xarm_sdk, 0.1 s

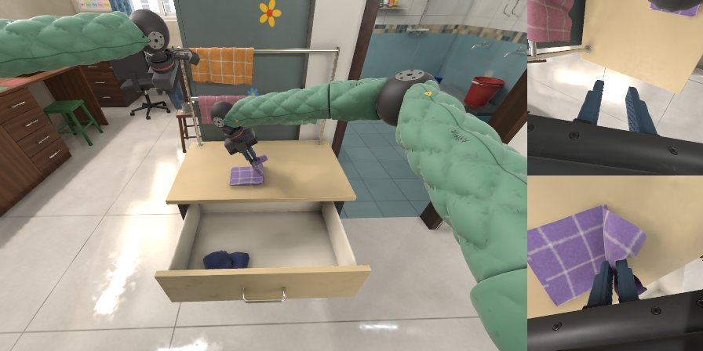R 823 43 880, 3 -44 -90, 5 -89 44, 9. L 833 277 1107, 38 1 -93, -93 -3 -38, 30. Base. Head 0 39. Camera 150 4 1361, 77 0 -64, 0 -100 0
right.set_servo_cartesian([823.1, 42.5, 880.3, 153.6, -0.1, 3.2])
right.set_gripper_position(69)
left.set_servo_cartesian([832.8, 277.4, 1106.7, -157.9, 0.0, -88.4])
left.set_gripper_position(233)
base.move(0.0, 0.0, 0.0)
head.move(0.1, 39.0)

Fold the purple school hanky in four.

right.set_servo_cartesian([822.3, 51.2, 874.3, 150.1, 0.2, 3.2])
right.set_gripper_position(42)
left.set_servo_cartesian([850.2, 277.7, 1133.7, -158.0, 0.0, -88.4])
base.move(-0.1, 0.1, 0.0)
